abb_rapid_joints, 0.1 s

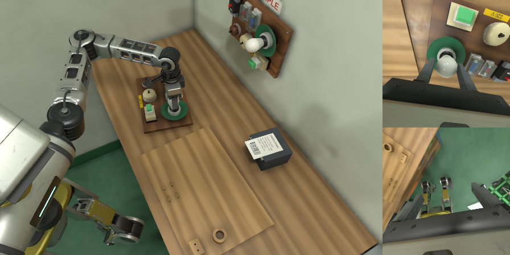R joints 149 44 -117 106 -47 97 -126, 352 -196 331, 0 0 -100, 0 -100 0, 110. L joints 73 108 -76 110 -86 87 -151, 269 518 105, 0 0 -100, -45 89 0, 51. Torso joints 348. Base. Camera 499 -152 933, -13 55 -82, 98 22 -1
T_ROB_R: MoveAbsJ [148.8,44.5,-116.6,105.6,-47.5,97.4,-125.9], vmax, fine, tool0;
T_ROB_R: g_MoveTo 110.0;
T_ROB_L: MoveAbsJ [73.5,107.9,-75.6,110.1,-85.8,87.1,-150.8], vmax, fine, tool0;
T_ROB_L: g_MoveTo 50.5;
Set_torso [347.7];
Set_base [0.0,0.0,0.0];

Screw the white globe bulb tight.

T_ROB_L: MoveAbsJ [73.4,107.9,-75.6,110.0,-85.8,87.1,-146.8], vmax, fine, tool0;
T_ROB_L: g_MoveTo 58.5;
Set_base [-0.3,0.0,0.0];
